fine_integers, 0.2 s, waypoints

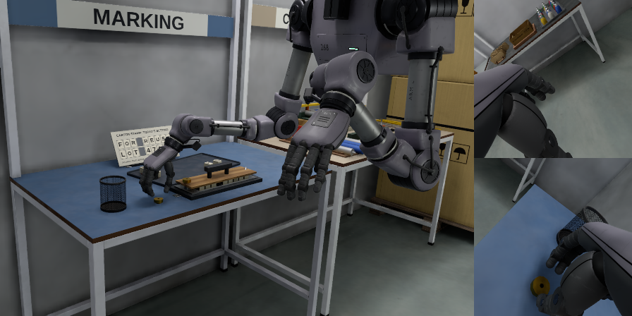R 482 -306 41, 0 -1 -100, 97 24 0, 37, tips 15 21 124, 23 73 125, 5 73 125, -11 40 66, -27 38 59. L 380 331 260, 1 0 -100, -91 -42 -1, 96, tips 15 12 123, 26 -105 124, 5 -106 125, -16 -106 122, -40 -102 103. Base. Camera 812 952 501, -41 -87 -26, -91 41 5
48214,-30617,4093,19299,24770,-84,3706,1470,2102,12413,2284,7300,12479,500,7317,12520,-1131,4007,6589,-2706,3765,5914,38038,33051,26043,-26449,16854,-53,9600,1502,1201,12308,2592,-10544,12443,500,-10621,12530,-1612,-10634,12168,-3973,-10203,10318,0,0,0

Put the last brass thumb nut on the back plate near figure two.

48161,-30657,3789,19264,24798,-50,3709,1416,2068,12435,2264,7294,12481,500,7284,12495,-1148,4005,6598,-2713,3762,5922,37994,33048,26030,-26454,16857,-50,9600,1500,1194,12310,2591,-10540,12445,500,-10616,12531,-1612,-10633,12168,-3972,-10201,10319,-11,-9,0
